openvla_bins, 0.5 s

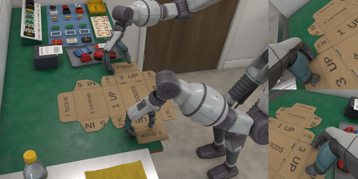R -72 -130 1454, 38 85 37, -89 44 -11, 73, tips 22 12 154, 30 105 155, 6 105 154. L 30 155 1172, 13 70 71, 95 -28 10, 56, tips 22 -20 153, 30 -96 155, 6 -96 155. Base. Camera 1731, 6 -73 -68

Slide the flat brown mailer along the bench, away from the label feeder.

119 126 123 128 128 128 157 128 128 128 128 128 128 127 128 128 118 106 114 128 127 129 119 128 128 128 127 128 128 128 128 128 128 128 128
